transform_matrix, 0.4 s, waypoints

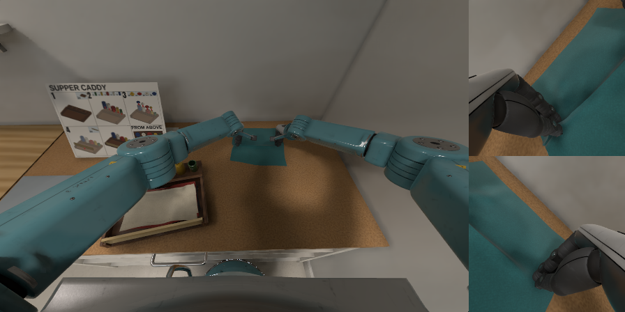R 642 -203 815, 2 0 -100, 100 0 2, 0, tips 13 43 124, 21 46 124, 4 46 125. L 650 -18 817, 1 0 -100, -99 16 -1, 0, tips 15 -37 127, 22 -49 125, 4 -47 126. Base. Head 0 52. Camera 142 0 1358, 62 0 -79, 0 -100 0
right matrix: -0.003 1.000 0.020 0.642 1.000 0.003 0.001 -0.203 0.000 0.020 -1.000 0.815; gripper: 0.000; thumb: 0.013 0.043 0.124; index: 0.021 0.046 0.124; middle: 0.004 0.046 0.125
left matrix: -0.160 -0.987 0.006 0.650 -0.987 0.160 -0.004 -0.018 0.003 -0.007 -1.000 0.817; gripper: 0.000; thumb: 0.015 -0.037 0.127; index: 0.022 -0.049 0.125; middle: 0.004 -0.047 0.126
base: 0.000 0.000 0.000
head: 0.002 0.907

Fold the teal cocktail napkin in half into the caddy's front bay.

right matrix: -0.016 1.000 0.021 0.643 1.000 0.016 -0.001 -0.203 -0.001 0.021 -1.000 0.819; thumb: 0.018 0.071 0.110; index: 0.018 0.029 0.115; middle: 0.005 0.036 0.119
left matrix: -0.157 -0.987 0.011 0.650 -0.988 0.157 -0.003 -0.018 0.001 -0.012 -1.000 0.824; thumb: 0.019 -0.074 0.111; index: 0.018 -0.028 0.114; middle: 0.005 -0.037 0.120
head: 0.000 0.907
